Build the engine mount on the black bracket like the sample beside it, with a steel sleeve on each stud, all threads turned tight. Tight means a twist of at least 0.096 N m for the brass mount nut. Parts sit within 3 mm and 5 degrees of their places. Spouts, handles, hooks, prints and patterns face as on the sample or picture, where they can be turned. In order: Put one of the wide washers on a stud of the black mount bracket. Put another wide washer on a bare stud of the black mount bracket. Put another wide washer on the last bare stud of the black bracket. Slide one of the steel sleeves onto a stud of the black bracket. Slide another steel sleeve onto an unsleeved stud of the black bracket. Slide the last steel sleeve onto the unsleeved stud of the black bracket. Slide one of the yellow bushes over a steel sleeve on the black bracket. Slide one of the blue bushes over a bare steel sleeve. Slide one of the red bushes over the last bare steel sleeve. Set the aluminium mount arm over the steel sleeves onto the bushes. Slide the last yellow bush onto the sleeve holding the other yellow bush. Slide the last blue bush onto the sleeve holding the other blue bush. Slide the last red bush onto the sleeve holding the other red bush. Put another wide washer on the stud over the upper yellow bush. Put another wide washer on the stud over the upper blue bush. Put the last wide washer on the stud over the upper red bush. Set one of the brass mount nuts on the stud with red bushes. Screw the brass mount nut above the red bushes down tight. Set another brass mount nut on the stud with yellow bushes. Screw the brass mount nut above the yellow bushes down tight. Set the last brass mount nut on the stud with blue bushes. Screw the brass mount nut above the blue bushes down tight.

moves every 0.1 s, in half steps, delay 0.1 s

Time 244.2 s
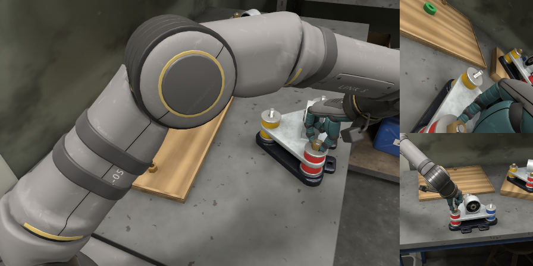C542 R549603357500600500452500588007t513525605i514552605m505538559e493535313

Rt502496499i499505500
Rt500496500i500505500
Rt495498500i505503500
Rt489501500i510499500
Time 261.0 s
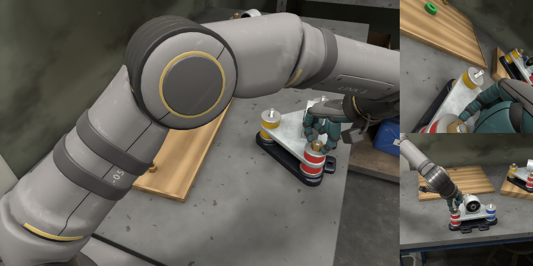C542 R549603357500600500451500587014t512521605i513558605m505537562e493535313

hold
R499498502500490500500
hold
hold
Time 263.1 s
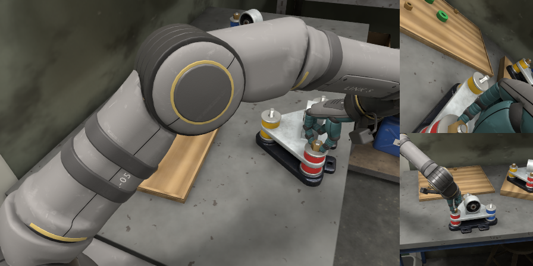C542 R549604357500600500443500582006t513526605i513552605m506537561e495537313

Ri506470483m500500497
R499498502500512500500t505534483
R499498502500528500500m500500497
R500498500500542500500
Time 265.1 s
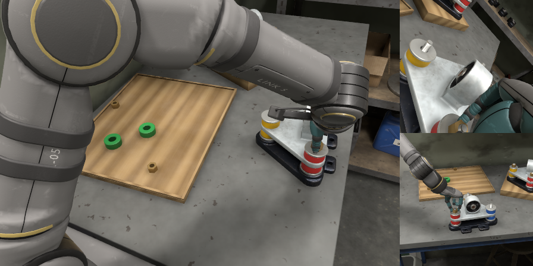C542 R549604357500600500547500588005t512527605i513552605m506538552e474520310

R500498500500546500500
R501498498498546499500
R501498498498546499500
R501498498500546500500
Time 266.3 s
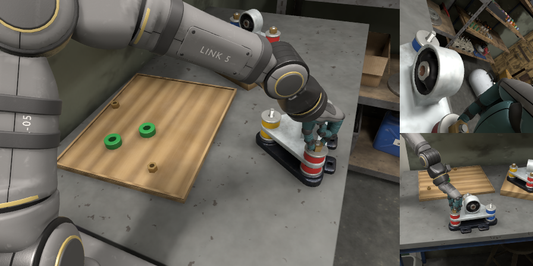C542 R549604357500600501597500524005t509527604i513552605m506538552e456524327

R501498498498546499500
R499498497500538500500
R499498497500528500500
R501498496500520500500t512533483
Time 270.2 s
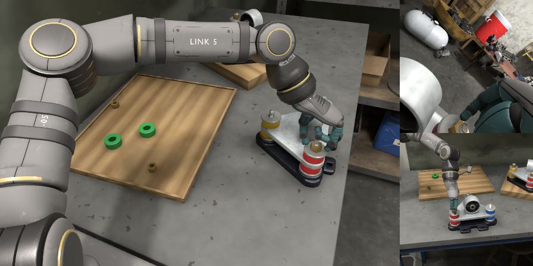C542 R549603357500600500587500451016t512519605i513559606m506536561e449549346

hold
R500492500t500498500i500502500
R497482501500498500500
R485470504500494500500
R471464507500490500500
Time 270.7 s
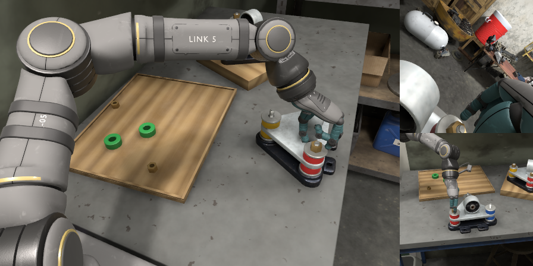C542 R549602357500600500587500451018t512518605i513561606m506536562e449548346

R445472513500480500500
R423486520500472500500
R399506523500464500500
R388520523500460500500e398472455
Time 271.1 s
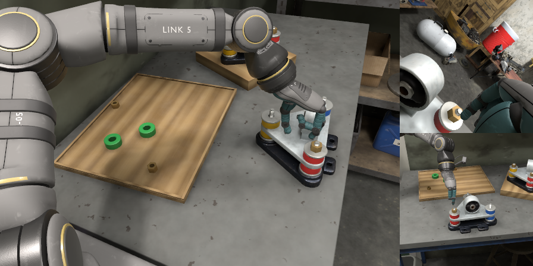C542 R539598359501600500593499463019t512517605i513561606m506536562e441543343

R378528519499458502500e397476445
R376530515499458502500
R376530512499460502500
R375530509499460502500
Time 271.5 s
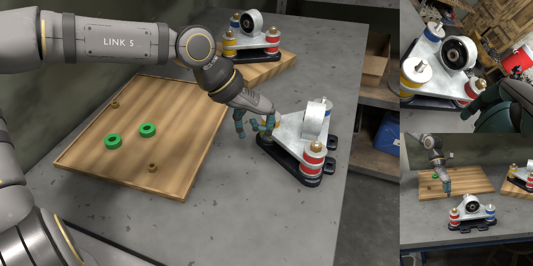C542 R517602362501600500599499487019t512517605i513561606m506536562e423539333

R375530507499460502500
R375530502501460503500
R375528499502460501500
R377528496500462500500
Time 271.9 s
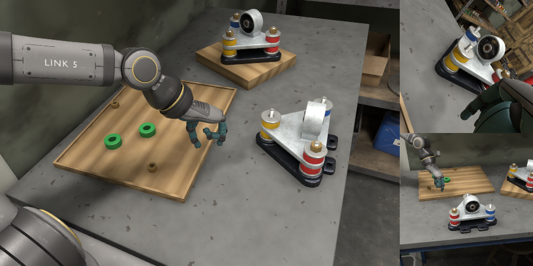C542 R495607363500600500599500511019t512517605i513561606m506536562e409535319

R385526494499466502500
R396524492499470502500
R415524493499476502500
R434524494499480502500
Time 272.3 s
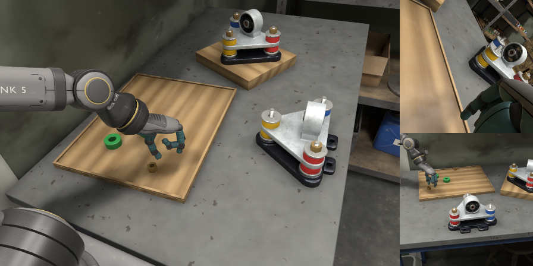C542 R475612362500600501595499532019t512517605i513561606m506536562e400535302

R459524496499488502500
R477522499499492502500
hold
hold
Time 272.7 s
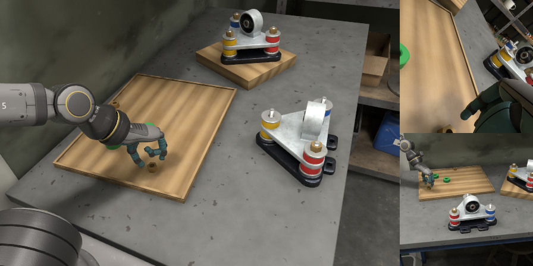C542 R467616361500600500592500539019t512517605i513561606m506536562e398536295

hold
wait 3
R504500501
hold
hold
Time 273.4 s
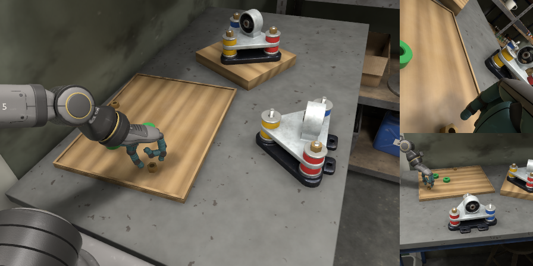C542 R467616361500600500592500539019t512517605i513561606m506536562e398536295

hold
R502512501t500504500i500496500
R502522501502500501500t500506500i500494500
R502524501i500494500
Rt500505500i500493500
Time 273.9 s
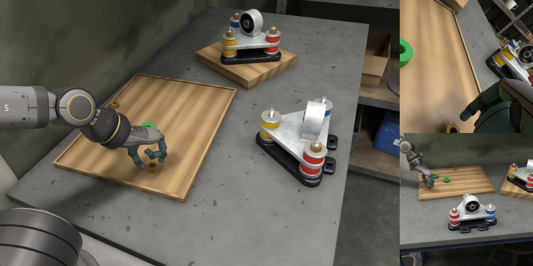C542 R467618361500600500592500539015t512520605i513559606m506536562e398536296

R503506499t500505500i500493500
Ri500493500
Rt500501499i500497499
Rt501506498i501493497
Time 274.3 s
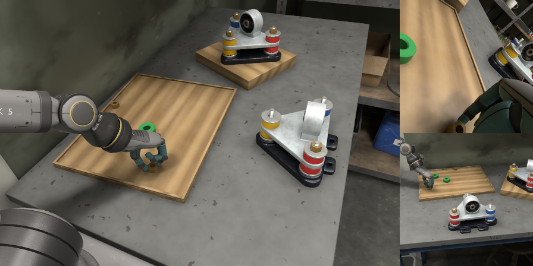C542 R467620361500600501592500539008t512524605i513553606m506536562e399536297

Rt501510497i502490496m500500498
R502500501t501513496i502489496m500500497
Rt501512497
R502498501m500500497
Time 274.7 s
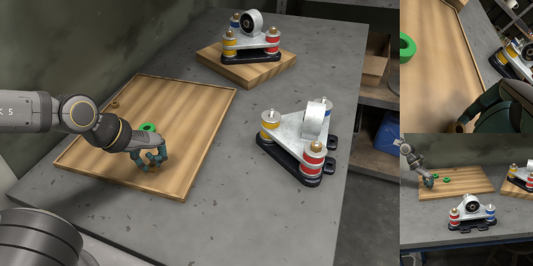C542 R467620361500600501592500539007t513524604i513551605m506536561e399536297

R503492499m500500497
R506482502
R515470506
R527462514m500500497
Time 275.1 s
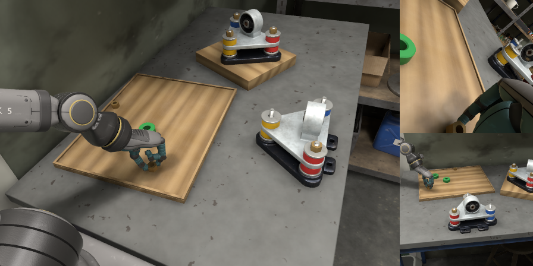C542 R468619361500600501592500539007t512525604i513551605m506536557e399535297

R549462524500498500500
R571466534
R593468544500496500500
R608468547500496500500m500501498
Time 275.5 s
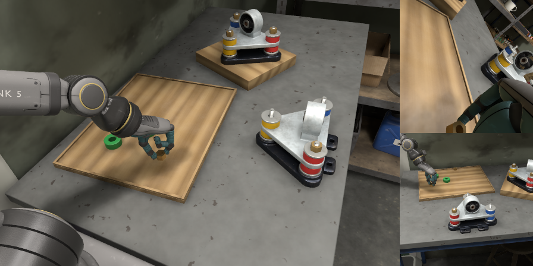C542 R474613365500600500592500540007t512525604i513551605m506537554e403532301

R615464547500496500500
R618464544500496500500
R617462541501496498500
R619462538501494498500
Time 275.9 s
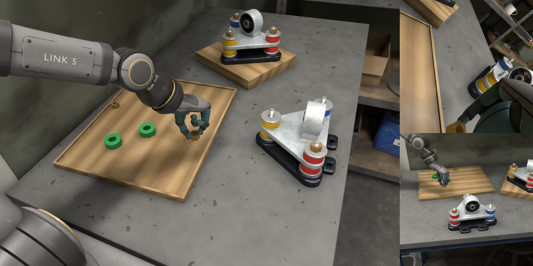C542 R493607373499600500591501542007t512525604i513551605m506537553e417526314

R620460533
R620460531500494500500e588496541
R612462523e580502535
R601466518503496499500e573504528
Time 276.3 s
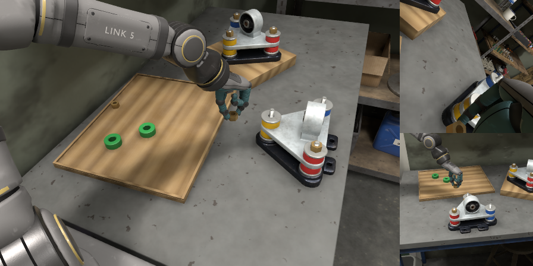C542 R514600380500600500589501545007t512525604i513551605m506537553e434523322

R585476510503496499500
R569486506
R547500503
R525510502
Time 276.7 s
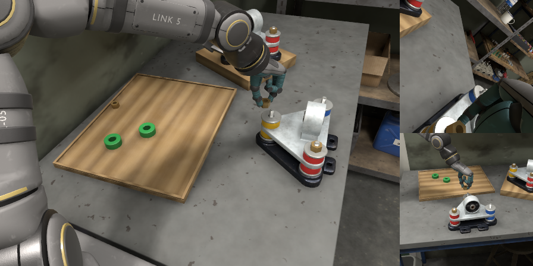C542 R530596382500600500588500547007t512525604i513551605m506537553e445524327

R510512500
hold
hold
hold
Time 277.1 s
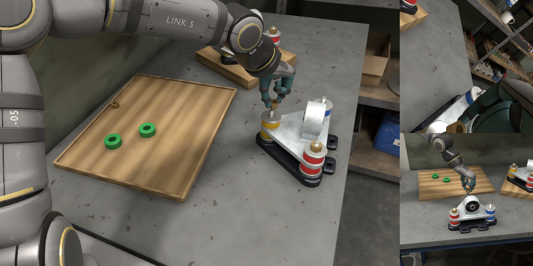C542 R533597382500600500588500547007t512525604i513551605m506537553e448525328

hold
hold
R500500500
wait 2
R500500500
R500502500
R500504500
R500508500
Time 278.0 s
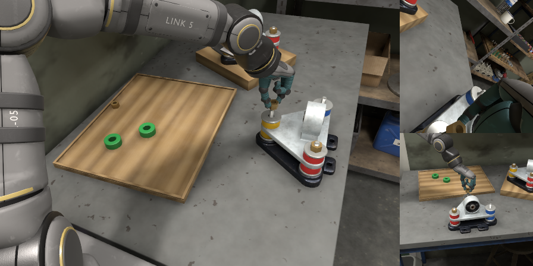C542 R533597382500600500588500547007t512525604i513551605m506537553e448525328

R500510500t502511497i501490497
R500510500
R500510500
R500510500
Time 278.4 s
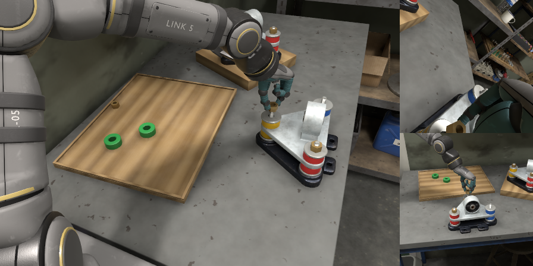C542 R532599382500600500588500547007t513525604i513551605m506537553e448525328

R500512500
R501512498
R503512499
R503510499
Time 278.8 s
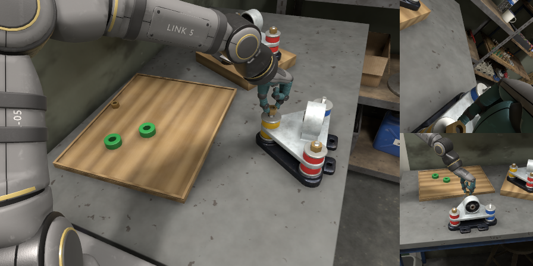C542 R532601382500600500588500547007t513525604i513551605m506537553e449526329

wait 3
Rt500500499i500500499m500500501
Rt500495500i500505500m500500502
Rt497496500i503504500m500500503
Rt492499500i508502500
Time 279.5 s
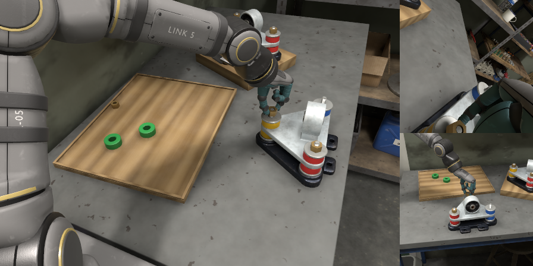C542 R532602382500600500588500547009t513523604i513553605m506537553e449526329

Rt488503500i511497500m500500502
R500500500t489505500i511495500
Rt495507500i505493500m500500502
Rt503510500i499490499
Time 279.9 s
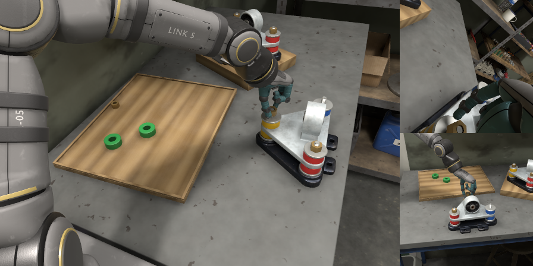C542 R532602382500600500588500547009t503523604i524553605m506537556e449526329

Rt508512499i493487497
Rt511509499
hold
Rt510508498i496492496
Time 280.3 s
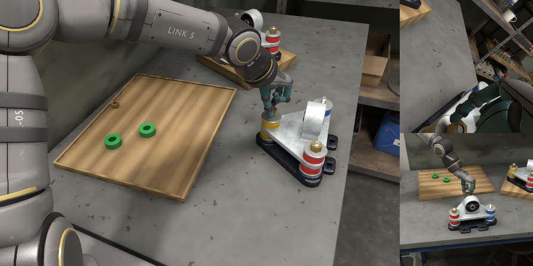C542 R532602382500600500588500547001t503528605i522547606m506537557e449526329

Rt510509498i496491496
Rt509510497i495491495
Rt510510497m500500501
Rt509511496i495490495
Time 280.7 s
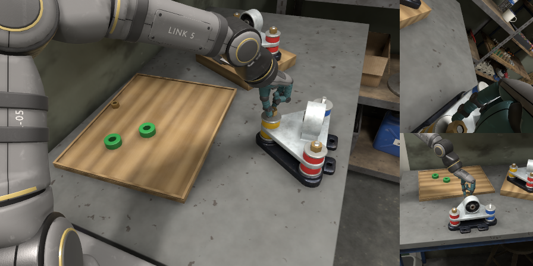C542 R532602382500600501588500547004t506526605i520549606m506537557e449526329

Rt509512496i497489496
hold
Rt503500499i498500500
Rt502498500i498503500
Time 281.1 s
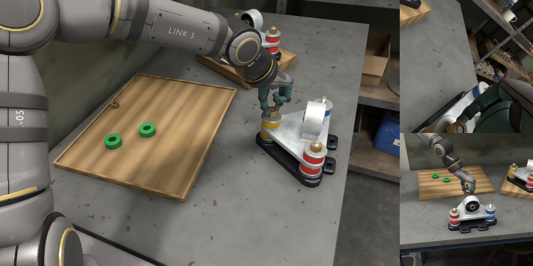C542 R532602382500600500588500547007t512525605i514551606m506537558e449526329

Rt502496500i499505500
Rt500497500
Rt494498500i505502500
Rt488502500i510498500
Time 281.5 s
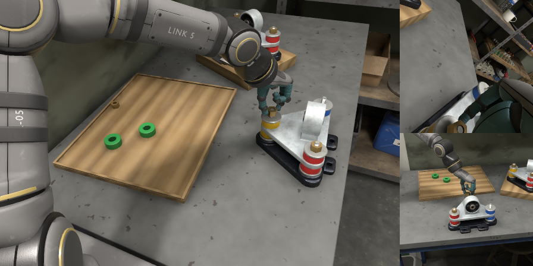C542 R532602382500600501588500547012t514521605i513555606m506537558e449526329

Rt486505500i512495500
Rt491507499i508493499
Rt500509499i502491498
Rt507511499i496488497
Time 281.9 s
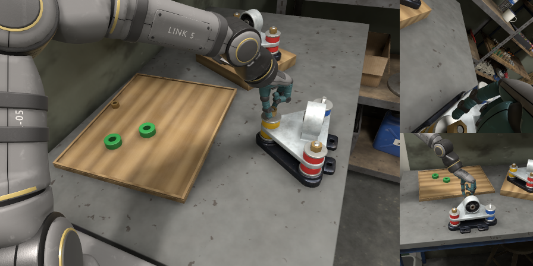C542 R532602382500600500588500547008t501524605i524552606m506537558e449526329

Rt510512498i494488496
Rt511508499i495492497
Ri495492497
Ri495492497
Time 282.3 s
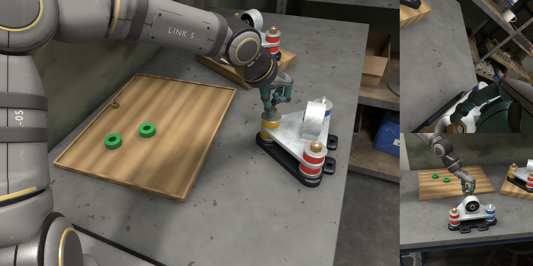C542 R532602382500600500588500547001t503529604i523546605m506537558e449526329

Rt510509497i495492496
Rt510510497i495491496
Rt510511496i495490496
Rt509512496
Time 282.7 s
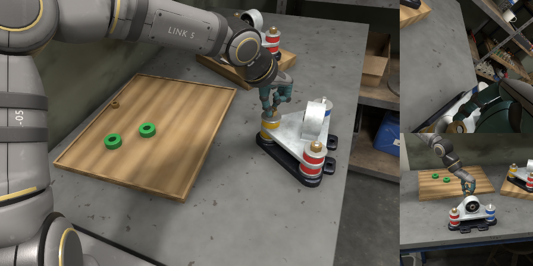C542 R532602382500600501588500547005t507526605i519549605m506537558e449526329

Rt508513496
Ri500488496
Rt502499500i498502500
Rt502496500i498505500
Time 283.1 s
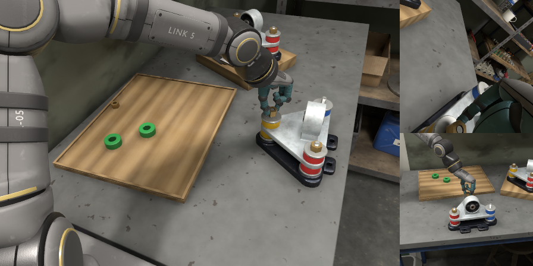C542 R532602382500600501588500547007t513525605i514551606m506537558e449526329

Rt501496500
Rt497497500i503503500
Rt491500500i509500500
Rt487504500i512496500
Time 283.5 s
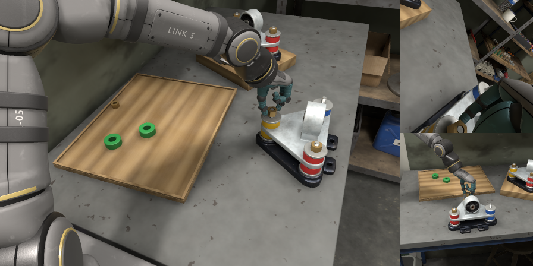C542 R532602382500600500588500547013t514521605i513555606m506537558e449526329

Rt488506499i511494499
Rt495508499i504492499
Rt504511499i498490498
Rt509512499i493487497
